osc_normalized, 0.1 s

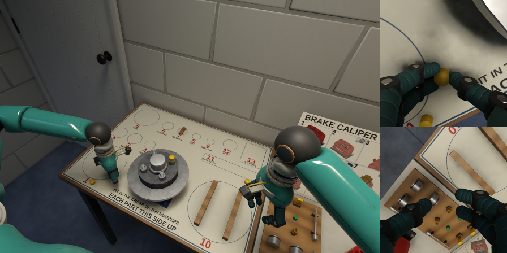R 420 -270 212, -1 -1 -100, 71 70 -1, 27, tips 0 -23 145, 12 21 146, -12 22 146. L 420 233 17, 0 0 -100, -61 -79 0, 9, tips 0 14 145, 12 -12 147, -12 -13 147. Base. Camera 113 -192 710, 68 28 -67, 42 -91 5

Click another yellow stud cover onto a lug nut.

[0.000, 0.000, 0.000, 0.000, 0.000, 0.000, 0.56, 0.000, 0.000, 0.000, 0.000, 0.000, 0.000, 0.000, 0.000, 0.000, 0.000, -0.006, 0.045, 0.000, 0.000, 0.000, 1.00, 0.000, 0.000, 0.000, 0.000, 0.000, 0.000, 0.000, 0.000, 0.000, 0.000, 0.000, 0.000]
